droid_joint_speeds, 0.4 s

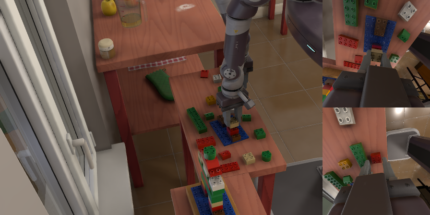R joints -3 51 44 103 -1 -18 91, 291 -177 810, 0 0 -100, -100 -4 0, 37. L joints -26 53 30 90 -1 7 -53, 377 33 839, -1 0 -100, -99 -17 1, 30. Torso joints 826. Base. Camera 656 958 1759, -3 -75 -65, -98 15 -12

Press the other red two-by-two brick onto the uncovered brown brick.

[0.00, 0.00, 0.00, 0.00, 0.00, 0.00, 0.00, 0.60, 0.01, 0.01, 0.00, -0.01, 0.00, -0.01, -0.01, 1.00, 0.000, 0.000, 0.000, 0.000]
